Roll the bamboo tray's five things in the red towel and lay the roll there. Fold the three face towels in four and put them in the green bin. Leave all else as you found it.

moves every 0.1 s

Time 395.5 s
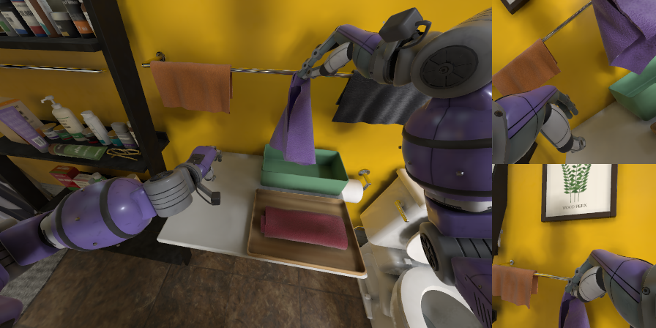C545 R532527345442566548514450586000t512546622i523544623m507562625r490543556e588570270 L476594341508587548486548414044t515483624i523424626m506424625r490460566e398572270 E509545

hold
hold
hold
hold
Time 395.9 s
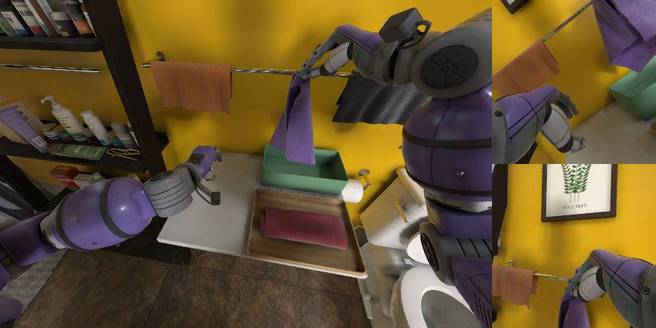C545 R532527345442566548514450586000t512546622i523544623m507562625r490543556e588570270 L476594341508587548486548414044t515483624i523424626m506424625r490460566e398572270 E509545

hold
hold
hold
hold
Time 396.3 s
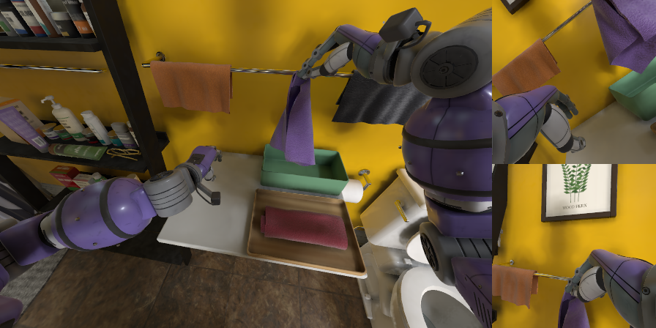C545 R532527345442566548514450586000t512546622i523544623m507562625r490543556e588570270 L476594341508587548486548414044t515483624i523424626m506424625r490460566e398572270 E509545

hold
hold
hold
hold
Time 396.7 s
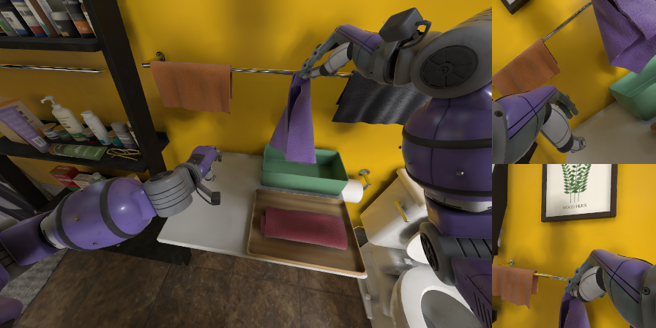C545 R532527345442566548514450586000t512546622i523544623m507562625r490543556e588570270 L476594341508587548486548414044t515483624i523424626m506424625r490460566e398572270 E509545

hold
hold
hold
hold
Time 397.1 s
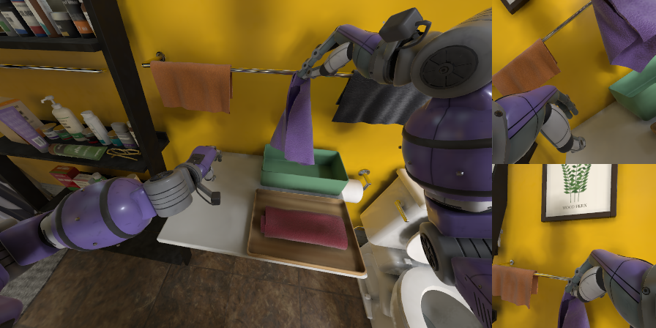C545 R532527345442566548514450586000t512546622i523544623m507562625r490543556e588570270 L476594341508587548486548414044t515483624i523424626m506424625r490460566e398572270 E509545

hold
hold
hold
hold
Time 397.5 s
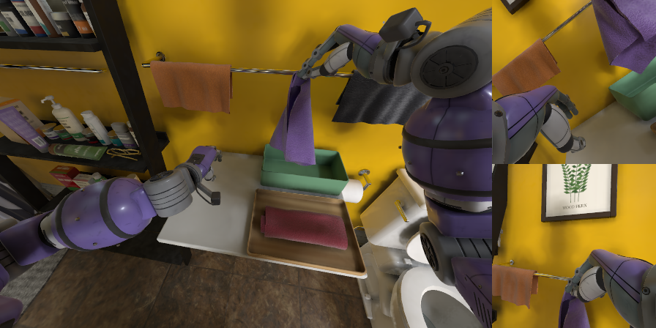C545 R532527345442566548514450586000t512546622i523544623m507562625r490543556e588570270 L476594341508587548486548414044t515483624i523424626m506424625r490460566e398572270 E509545

hold
hold
hold
hold
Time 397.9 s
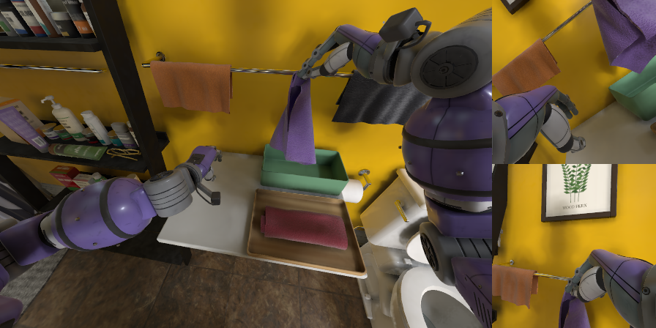C545 R532527345442566548514450586000t512546622i523544623m507562625r490543556e588570270 L476594341508587548486548414044t515483624i523424626m506424625r490460566e398572270 E509545

hold
hold
hold
hold
hold
